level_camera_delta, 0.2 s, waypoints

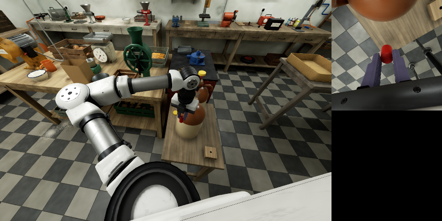R 84 449 343, 0 100 0, 88 0 -47, 21. Base. Camera 748, 0 76 65, 100 0 0

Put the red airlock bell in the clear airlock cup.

R512449516500500500496 B500500500
